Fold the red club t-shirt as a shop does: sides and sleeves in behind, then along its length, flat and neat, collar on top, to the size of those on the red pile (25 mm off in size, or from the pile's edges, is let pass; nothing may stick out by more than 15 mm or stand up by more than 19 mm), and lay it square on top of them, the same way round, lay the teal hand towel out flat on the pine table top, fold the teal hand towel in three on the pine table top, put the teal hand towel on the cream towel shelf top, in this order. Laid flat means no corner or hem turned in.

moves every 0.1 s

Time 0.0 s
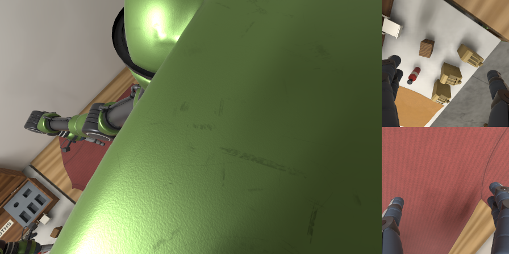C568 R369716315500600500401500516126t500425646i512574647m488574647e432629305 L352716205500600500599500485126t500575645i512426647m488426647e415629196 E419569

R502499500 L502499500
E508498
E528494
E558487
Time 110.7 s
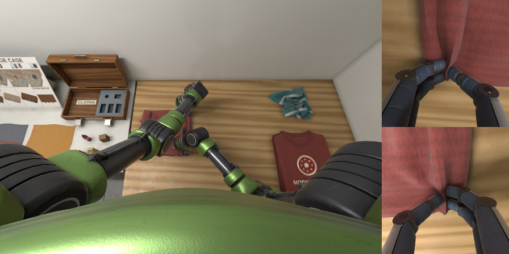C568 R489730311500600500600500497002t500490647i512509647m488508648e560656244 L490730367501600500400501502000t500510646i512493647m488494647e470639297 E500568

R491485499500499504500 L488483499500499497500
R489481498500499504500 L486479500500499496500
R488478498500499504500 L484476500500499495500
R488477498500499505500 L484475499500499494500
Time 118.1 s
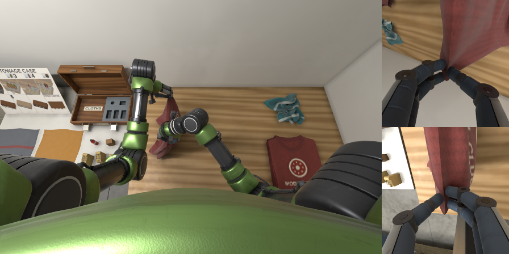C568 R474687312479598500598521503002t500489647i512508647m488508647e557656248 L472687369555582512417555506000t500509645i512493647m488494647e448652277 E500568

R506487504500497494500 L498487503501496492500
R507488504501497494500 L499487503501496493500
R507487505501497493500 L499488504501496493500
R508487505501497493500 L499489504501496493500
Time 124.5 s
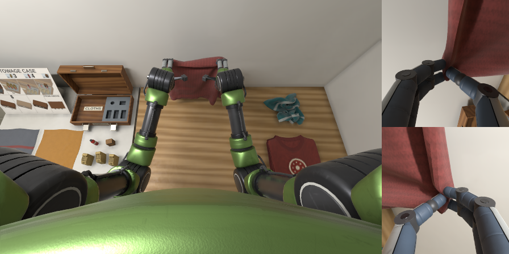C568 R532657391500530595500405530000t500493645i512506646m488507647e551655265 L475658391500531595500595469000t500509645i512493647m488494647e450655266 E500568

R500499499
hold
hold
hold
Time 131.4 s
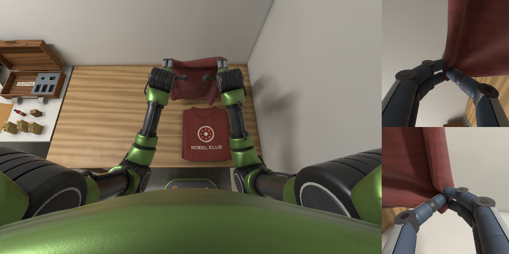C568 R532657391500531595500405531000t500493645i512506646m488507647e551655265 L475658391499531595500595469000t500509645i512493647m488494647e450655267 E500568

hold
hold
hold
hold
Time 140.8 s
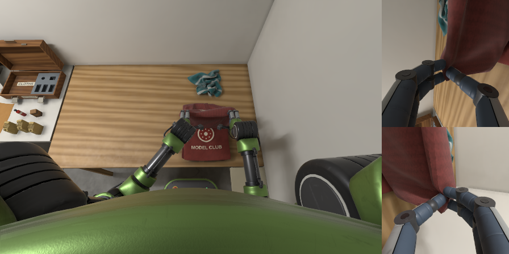C568 R550698348500553585500415553000t500493645i512505646m488507647e557653224 L493698348499553585501585447000t500509645i512493647m488494647e438656242 E500568

R500503496499500499500 L499503496499500500500
R500506492 L500506492
R499511487498500500500 L500511487498500500500
R499515483 L500515483498500500500
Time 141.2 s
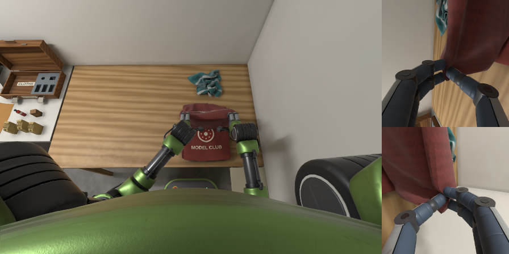C568 R550700345500554584500416554000t500493645i512505646m488507647e558652222 L493700345499554584501584446000t500509645i512493647m488494647e438656241 E500568

R499519480498499500500 L499520480498500500500
R500522477497499500500 L500522478498500500500
R500523477 L500523476497500500500
R500524476497500500500 L500523476497500500500
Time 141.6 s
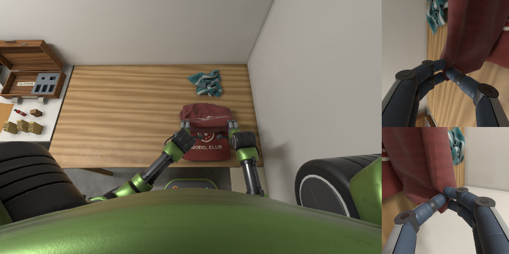C568 R550708338499556583500417556000t500493645i512505646m488507647e558650217 L493708337499556583501583444000t500509645i512493647m488494647e434655239 E500568

R500523477497500500500i500480489 L499523476497500500500
R500523476497500500500 L499523477497500500500
R500523476497500500500 L500524477497500500500
R500523476497500499500 L500524477497500500500
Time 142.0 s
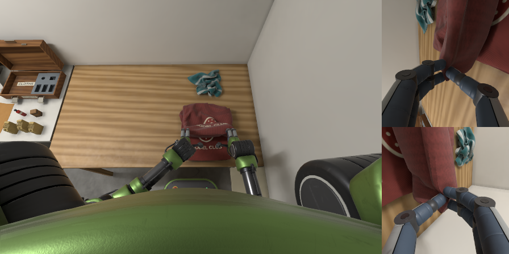C568 R550717330499559581500419559000t500493645i512505646m488507647e559648213 L493717329499559581501581441000t500509645i512493647m488494647e431655237 E500568

R500523476497500499500 L500523476497500500500
R500523477497500500500 L500523476497501500500
R500524476497500500500 L500523476497501500500
R500523477497500500500 L500523477497500499500
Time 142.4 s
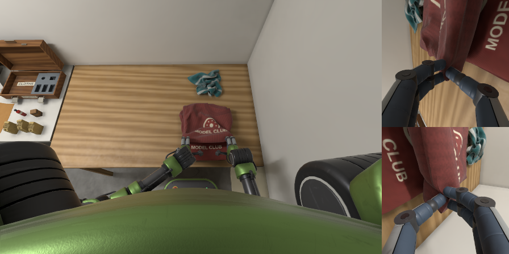C568 R550725322500562579499421562000t500493645i512505646m488507647e561647209 L493725321499562579500579438000t500508645i512493647m488494647e428654237 E500568

R500523477497500500500 L500523478497500499500
R500522478497500500500 L500522479497500500500
R500522479497500500500 L499522479497500500500t500472483
R500522480497500500500 L499522479497500500500
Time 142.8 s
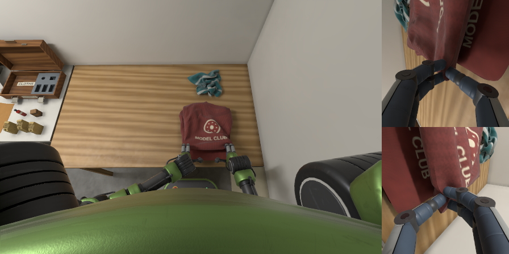C568 R550733314500565576500424565000t500493645i512505646m488507647e562645207 L493733314499564577501577436000t500508645i512493647m488494647e426654237 E500568

R500520481 L499521481497500500500
R500518483498500500500 L500518483
R500514487498500500500 L500514487498500500500
R500510491 L500510490
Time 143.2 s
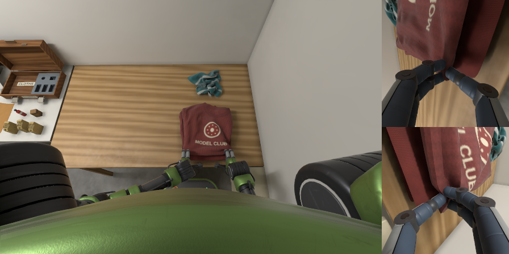C568 R550739308500566575500425566000t500493645i512505646m488507647e563645206 L493740308499566575501575434000t500508645i512493647m488494647e425654239 E500568

R500506494 L500506495
hold
hold
hold
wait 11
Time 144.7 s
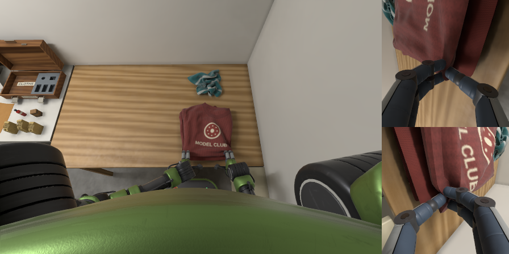C568 R550741307500567575500425567000t500493645i512505646m488507647e563644206 L493741307499566575501575434000t500507644i512493647m488494647e425654239 E500568

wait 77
R500496503 L500495503
R500491507 L500491506
R500484513502500500500 L500484512502500500500
R500479517 L499480516503500500500
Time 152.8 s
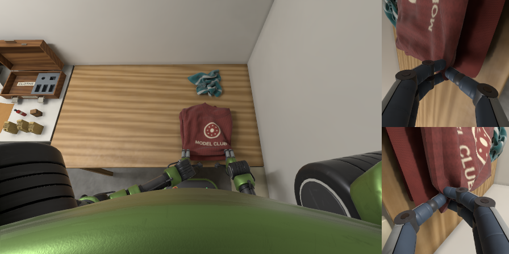C568 R550738309500566575500425566000t500493645i512505646m488507647e563645206 L493738309499566575501575434000t500507644i512493647m488494647e425654238 E500568

R500474521504500500500 L499474521504500500500
R500472524504500500500 L499471524504500500500
R500470525504500500500 L500470526504500500500
R500469526504500499500 L500469526504500500500
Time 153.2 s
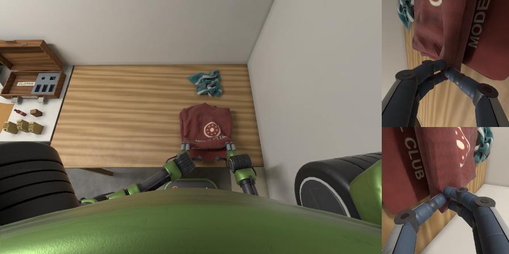C568 R550728318499563578500422563000t500493645i512505646m488507647e561645207 L493728317500563578501578437000t500507644i512493647m488494647e426654237 E500568

R500469527505500499500 L500469526505500500500
R500469527505500500500 L500468526505500500500
R500469527505500500500 L500468527505500500500
R500468527505500500500 L500468528505500500500
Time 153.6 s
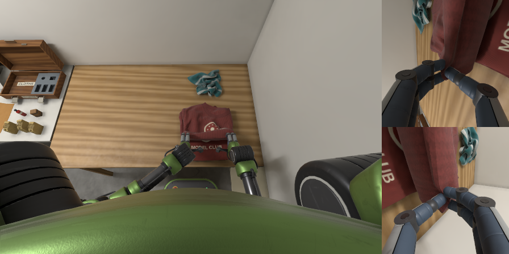C568 R550717327500559581500419559000t500493645i512505646m488507647e560647210 L493717327500559581501581441000t500507644i512493647m488494647e429654236 E500568

R499468528505500500500 L499468528505500500500
R499468529505500500500 L499468529505499501500
R499468529505500500500 L499468529505499501500
R499467530505500500500 L499468530506499500500
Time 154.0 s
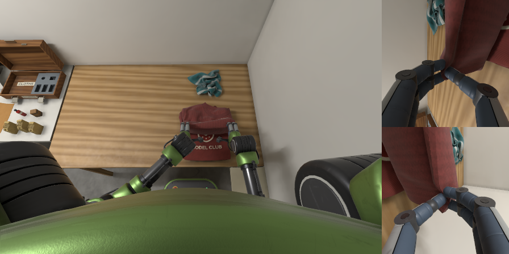C568 R550706337500554584500416554000t500493645i512505646m488507647e559649215 L492706337499554584500584446000t500507644i512493647m488494647e433655238 E500568

R499467529505500500500 L499468529506500500500
R499467530505500500500 L498468529506500500500
R499468529505500499500 L498467529505500500500
R499468529505500499500 L498468528505500500500
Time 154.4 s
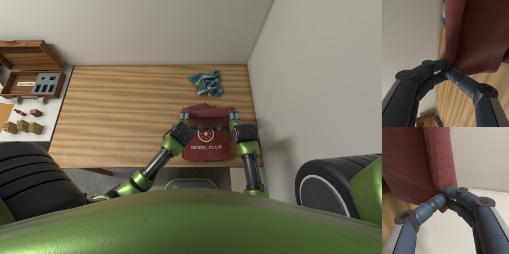C568 R549694348500549587500413549000t500493645i512505646m488507647e558652222 L492695348499549587501587451000t500507644i512493647m488494647e437656241 E500568

R498468528505500500500 L498468529505500500500
R498468529505500500500 L498468529506500500500
R498468531506500500500 L497468531506500500500
R497469532506500500500 L497468532505500500500
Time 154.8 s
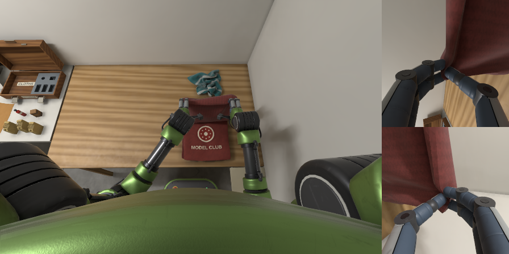C568 R549683359500543590500410543000t500493645i512505646m488507647e557654231 L491683358500543590501590457000t500507644i512493647m488494647e442656246 E500568

R496469532505500500500 L497469532505500500500
R496469531505500500500 L496469531505499500500
R495469527505500500500 L495470526505499501500
R495470521505500500500 L494470521505500500500
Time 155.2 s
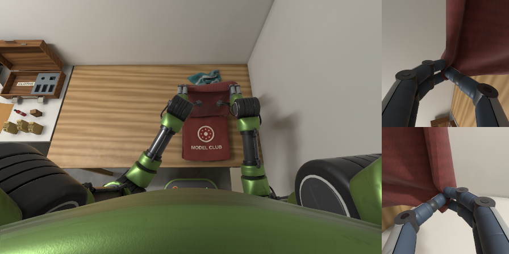C568 R547673370500538593500407538000t500493645i512505646m488507647e556656241 L490673370499538592501593462000t500507644i512493647m488494647e447656253 E500568

R493470512505500499500 L493470512505500500500
R490470505505500499500 L490470505505500500500
R484470498504500500500 L484471498504500500500
R479471495504500500500 L479471494504500500500
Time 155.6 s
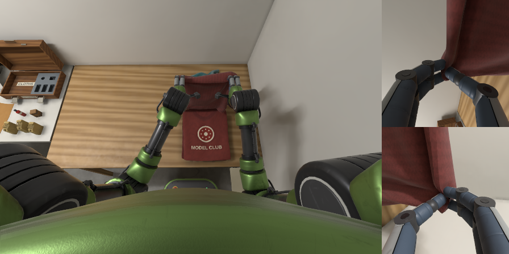C568 R544662373500533594500406533000t500493645i512506646m488507647e556656246 L487662373499533594500594467000t500507644i512493647m488494647e447656255 E500568

R476475493504500500500 L475476492504500500500
R474481491504500500500 L474481490504500500500
R475488486503500500500 L475488486504500500500
R478493480503499500500 L478493480
